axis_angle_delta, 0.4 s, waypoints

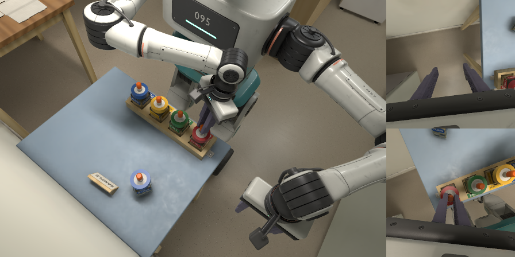R 271 130 140, 14 -6 -99, -48 -88 -1, 16. L 419 384 180, 0 0 -100, 0 -100 0, 68. Base. Camera 608 272 800, -42 -22 -88, -60 79 9

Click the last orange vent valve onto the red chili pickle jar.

right position: 0.0 0.0 -1.5; rotation: -0.43 0.88 0.21 0.8; gripper: 0.0
left position: 0.2 0.1 -0.1; rotation: -0.60 0.80 -0.03 0.1
base: 0.0 0.0 0.0
